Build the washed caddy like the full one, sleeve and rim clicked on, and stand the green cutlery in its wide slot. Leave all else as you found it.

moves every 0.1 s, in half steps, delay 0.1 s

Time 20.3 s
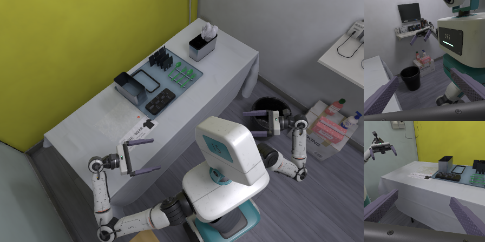C562 R576760382407532515523523595128e651798327 L467751338591529528529501404128e417772257

hold
R500496500 L500496500
R500486500e500486500 L500486500e500486500
R500472500e499470498 L500472500e500470500
R500458500e500460500 L500458500e500460500
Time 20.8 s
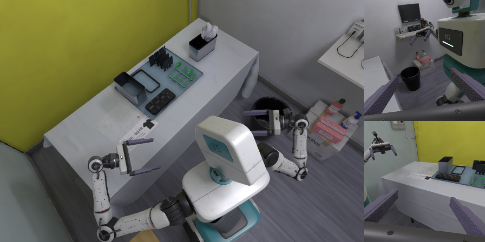C562 R576756382407532515523523595128e651794328 L467747338591529528529501404128e417769257

R500450500e504454507 L500450500e498454504
R500450500e504454507 L500450500e498456504
R500456500e501458502 L500458500e500458500
R500458500e500458500 L500458500e500458500
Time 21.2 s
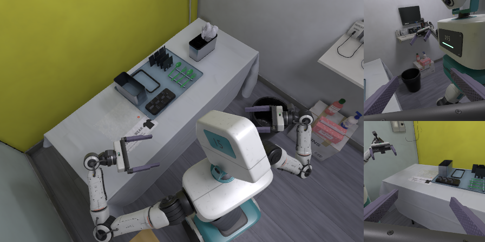C562 R577747382407532515523523594128e652787329 L467738338591530528529501404128e417762258

R500458500e500460500 L500458500e500458500
R500460500e499460498 L500460500e500460500
R500460500e499460498 L500460500e500460500
R500460500e499460498 L500460500e500460500
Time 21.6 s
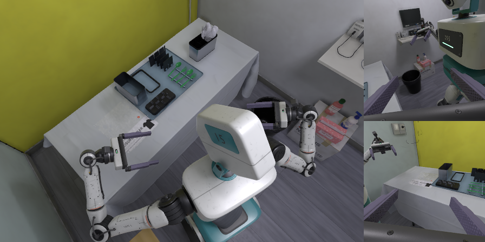C562 R577737382407532515523523595128e652775329 L467727338591530528529501404128e417750258

R500460500e499460498 L500460500e500460500
R500460500e499460498 L500462500e500460500
R500468500e496464493 L500468500e502462496
R500480500e491474489 L500478500e503470493
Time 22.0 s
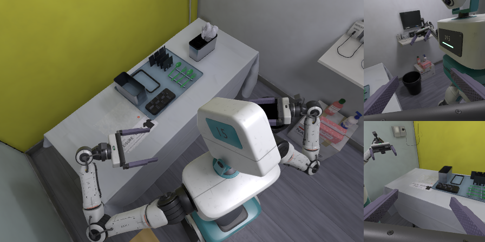C562 R577728382407532515523523595128e651767328 L467719338591529528529501404128e417742258

hold
R500498500
hold
hold
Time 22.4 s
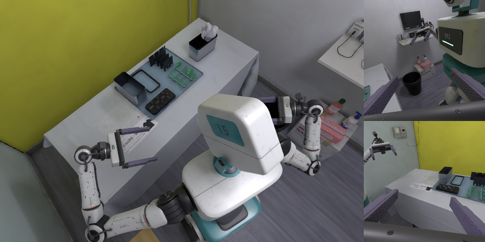C562 R577727382407532515523523595128e651765327 L467718338591530528529501404128e417740257

hold
B501500498
B505500486
B512500469
L500500504 B518499453
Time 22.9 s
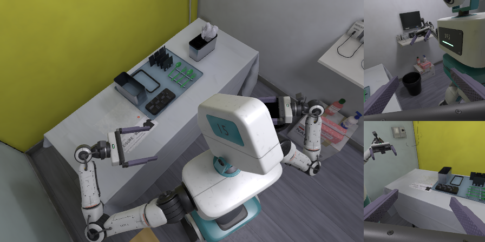C562 R578727382407532517526523594128e651765325 L468718341592529526527501404128e414740265

B522499443
B522499442
R502500499 B519499450
B514499464
